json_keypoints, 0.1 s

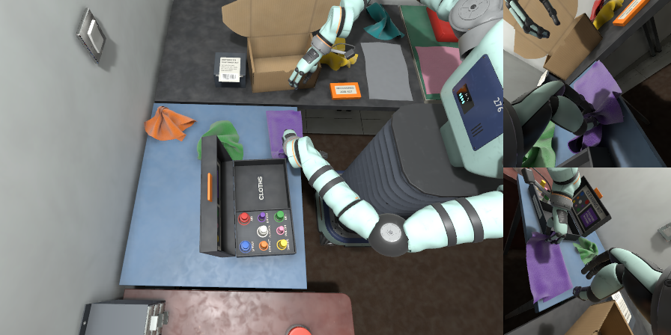R 469 -215 162, 7 5 -100, 82 57 8, 26, tips 13 20 104, 17 59 105, 3 58 105. L 503 -45 40, 1 -4 -100, -17 98 -4, 0, tips 12 -23 103, 17 -35 103, 3 -35 103. Base. Camera 647 379 870, -2 -39 -92, -100 1 2
{"right": {"points": [461.3, -220.7, 281.4, 450.5, -227.7, 159.9, 488.3, -201.6, 163.8], "thumb": [12.5, 19.9, 104.3], "index": [17.5, 58.7, 105.4], "middle": [3.2, 58.5, 105.5]}, "left": {"points": [502.0, -40.2, 160.2, 501.4, -35.3, 39.9, 504.8, -55.0, 40.8], "thumb": [11.9, -23.4, 103.2], "index": [17.3, -35.0, 102.7], "middle": [3.5, -34.8, 103.5]}, "base": [0.0, 0.0, 0.000]}

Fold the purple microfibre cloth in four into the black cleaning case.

{"right": {"points": [461.2, -220.4, 281.5, 450.4, -227.5, 160.0, 488.4, -201.2, 163.9], "thumb": [12.5, 20.0, 104.3], "index": [17.4, 59.2, 105.5], "middle": [3.2, 58.6, 105.5]}, "left": {"points": [503.2, -42.4, 177.6, 502.5, -37.6, 57.3, 505.9, -57.2, 58.2], "thumb": [14.7, -43.5, 96.2], "index": [15.4, -23.7, 95.9], "middle": [4.4, -30.5, 100.9]}, "base": [-0.3, 0.0, 0.000]}
